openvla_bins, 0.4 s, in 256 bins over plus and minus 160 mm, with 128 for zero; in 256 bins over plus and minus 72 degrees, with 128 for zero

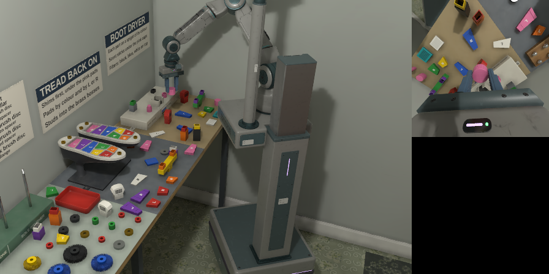R -166 -234 2226, -3 86 51, -86 24 -45, 35. Base. Camera 1174, 3 -85 -52

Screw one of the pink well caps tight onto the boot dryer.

84 113 157 130 88 103 68 128 128 128
